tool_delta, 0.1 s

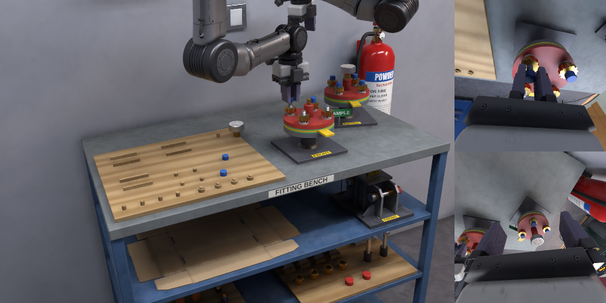R 240 317 1628, 7 99 14, 61 -16 78, 94. L 161 449 1329, 0 100 0, 93 0 37, 18. Base. Camera 609, -2 42 91, 100 6 0

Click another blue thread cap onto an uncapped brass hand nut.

L500500502500500500482 B500500500
